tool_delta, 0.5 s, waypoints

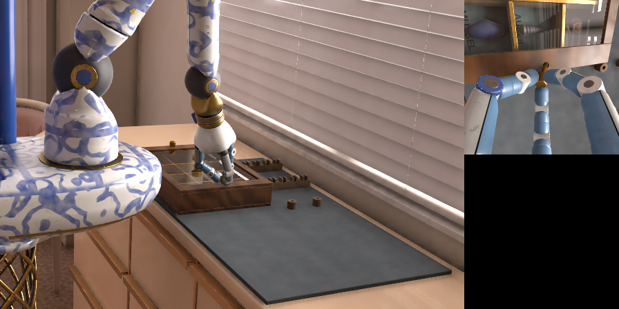R 14 520 1637, 22 92 33, 97 -19 -11, 11, tips 0 -13 146, 11 6 146, -13 8 145. Base. Camera 614, 2 27 96, 100 -7 0

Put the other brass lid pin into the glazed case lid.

R501502483501498500489t500509496i488493493m512494494
